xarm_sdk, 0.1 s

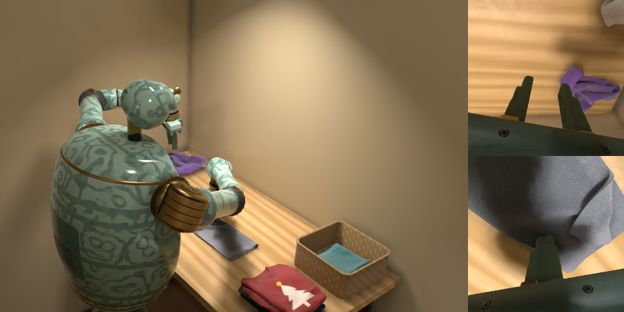R 482 125 30, -1 1 -100, -85 53 1, 0. L 500 451 213, 14 6 -99, 20 98 9, 34. Base. Camera -548 -1109 1041, 60 68 -42, 76 -64 6
right.set_servo_cartesian([482.0, 124.9, 29.9, 179.3, 0.3, -122.2])
right.set_gripper_position(0)
left.set_servo_cartesian([500.2, 451.1, 213.1, 174.7, 7.3, 167.6])
left.set_gripper_position(266)
base.move(0.0, 0.0, 0.0)

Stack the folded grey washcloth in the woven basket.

right.set_servo_cartesian([481.6, 125.3, 26.6, 179.4, 0.3, -122.3])
left.set_servo_cartesian([503.5, 465.2, 213.5, 175.7, 8.3, 175.5])
